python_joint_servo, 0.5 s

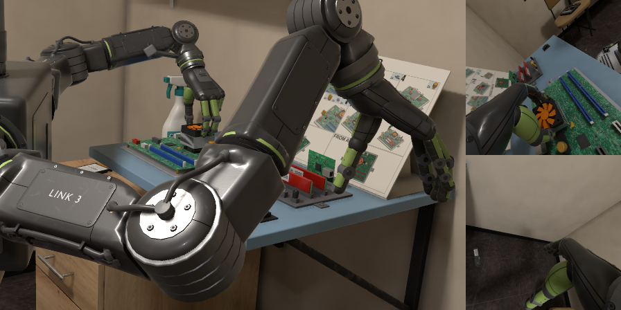R joints 91 43 -50 94 -115 104 -141, 536 -243 994, 0 0 -100, 100 0 0, 96, tips 15 -12 123, 21 106 124, 4 106 125, -13 107 122, -28 104 102. L joints 85 87 -72 67 121 -93 -75, 380 554 851, 1 0 -100, -50 86 0, 52, tips 14 -12 124, 23 -79 125, 6 -79 124, -10 -43 56, -22 -42 51. Torso joints 225. Base. Camera 232 -997 1253, 14 95 -28, 99 -13 7
right.servo_j([1.584, 0.746, -0.877, 1.642, -2.015, 1.811, -2.461])
right.gripper.move(0.096)
right.move_thumb(0.015, -0.012, 0.123)
right.move_index(0.021, 0.106, 0.124)
right.move_middle(0.004, 0.106, 0.125)
right.move_ring(-0.013, 0.107, 0.122)
right.move_little(-0.028, 0.104, 0.102)
left.servo_j([1.480, 1.515, -1.253, 1.174, 2.111, -1.625, -1.310])
left.gripper.move(0.052)
left.move_thumb(0.014, -0.012, 0.124)
left.move_index(0.023, -0.079, 0.125)
left.move_middle(0.006, -0.079, 0.124)
left.move_ring(-0.010, -0.043, 0.056)
left.move_little(-0.022, -0.042, 0.051)
torso.move(0.225)
base.move(0.000, 0.000, 0.000)

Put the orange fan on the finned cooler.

right.servo_j([1.585, 0.746, -0.877, 1.641, -2.015, 1.812, -2.461])
left.servo_j([1.488, 1.508, -1.241, 1.172, 2.099, -1.650, -1.295])
left.gripper.move(0.037)
left.move_thumb(0.018, -0.050, 0.114)
left.move_index(0.022, -0.061, 0.122)
left.move_middle(0.005, -0.062, 0.120)
left.move_little(-0.021, -0.041, 0.051)
